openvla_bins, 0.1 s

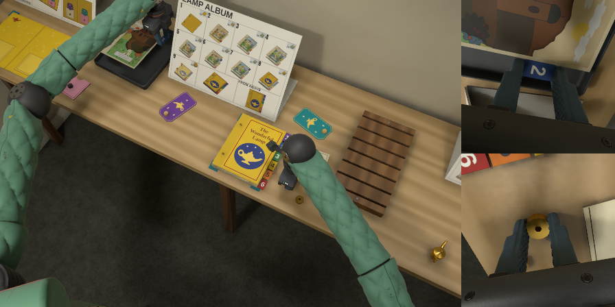R 183 88 1278, 3 47 88, 48 -78 40, 22. L -242 -414 1496, 4 46 89, 53 -76 38, 31. Base. Camera 1193, -3 -46 -89

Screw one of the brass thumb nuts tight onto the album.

125 120 121 127 119 111 0 128 128 128 128 128 128 0 128 128 128
